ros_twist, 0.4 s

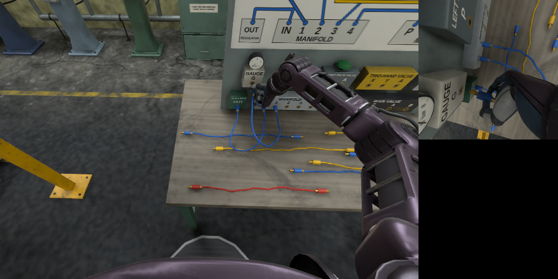R 633 -138 986, 55 70 -45, -14 -46 -88, 4, tips 14 27 90, 16 48 91, 6 38 52, -9 36 47, -18 35 43. Base. Head 2 56. Camera 122 -1 1446, 56 2 -83, 3 -100 0

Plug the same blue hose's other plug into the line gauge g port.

twist: {linear: {x: 0.010, y: -0.001, z: -0.004}, angular: {x: 0.01, y: 0.02, z: -0.03}}
gripper: {position: 0.000}
thumb: {thumb_x: 0.000, thumb_y: 0.000, thumb_z: 0.000}
index: {index_x: 0.000, index_y: 0.000, index_z: 0.000}
middle: {middle_x: 0.000, middle_y: 0.000, middle_z: 0.000}
ring: {ring_x: 0.000, ring_y: 0.000, ring_z: 0.000}
little: {little_x: 0.000, little_y: 0.000, little_z: 0.000}
cmd_vel: {linear: {x: 0.000, y: 0.000}, angular: {z: 0.000}}
head: {pan: 0.00, tilt: 0.00}
